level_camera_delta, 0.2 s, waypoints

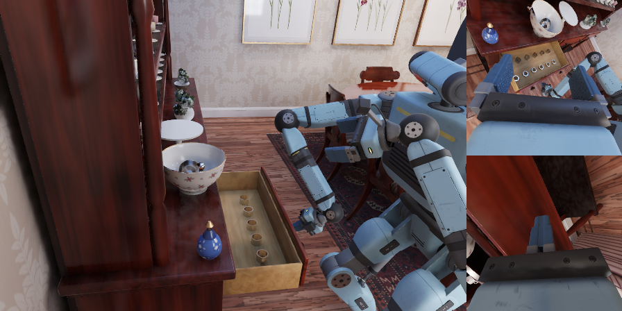R 290 869 1070, -72 64 25, 61 76 -21, 0. L 268 322 730, -74 39 55, 43 -36 83, 94. Camera 931, 2 46 89, 100 -4 0

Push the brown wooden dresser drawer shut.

R494500499 L500500500
